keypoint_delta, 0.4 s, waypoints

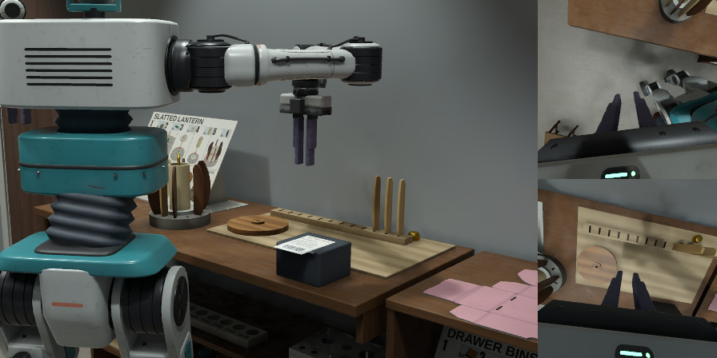R 91 283 1695, -1 100 0, 77 1 -64, 23. L -613 174 1658, 0 100 0, 92 0 -39, 30. Base. Camera 482, 0 19 98, 100 0 0

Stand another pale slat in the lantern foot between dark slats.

R659512463503501502501501500 L500499500500501499500501499 B500500500
